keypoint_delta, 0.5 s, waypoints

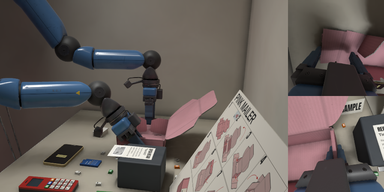R 16 405 955, 65 76 -9, -12 -2 -99, 13. L 34 397 1255, 1 100 -8, -10 -8 -99, 94. Base. Camera 1233, 1 24 97, 100 -3 0

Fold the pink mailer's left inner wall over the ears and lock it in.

R499506500502497495503497504 L493466471505493489507503488 B500500500
